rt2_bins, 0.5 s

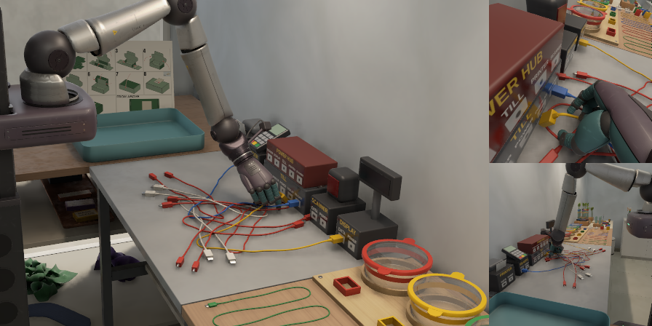R 611 -111 15, 42 -1 -91, -1 -100 1, 17, tips 15 24 124, 15 69 125, 7 43 73, -10 40 65, -21 39 59. Base. Camera -226 -1654 799, 41 84 -36, 91 -42 4

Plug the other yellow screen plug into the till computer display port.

0 131 130 131 128 128 139 205 128 128 129 128 128 128 128 128 128 128 128 128 128 128 128 128 128 128
